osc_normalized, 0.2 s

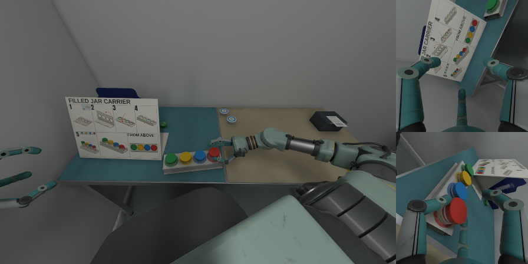R 395 -248 82, 39 84 -39, 88 -21 43, 65, tips 0 -31 145, 44 25 147, -32 23 149. L 418 285 266, 62 -53 -57, -78 -48 -41, 90, tips 0 53 147, 46 -27 146, -46 -27 147. Base. Head -24 46. Camera 97 -33 584, 63 -28 -72, -41 -91 0

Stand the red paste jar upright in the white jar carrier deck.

[0.002, -0.002, -0.042, 0.000, 0.000, 0.000, 0.30, 0.000, 0.000, 0.000, 0.000, 0.000, 0.000, 0.000, 0.000, 0.000, 0.000, 0.000, 0.000, 0.000, 0.000, 0.000, -0.27, 0.000, 0.000, 0.000, 0.000, 0.000, 0.000, 0.000, 0.000, 0.000, 0.000, 0.000, 0.000, 0.000, 0.000]
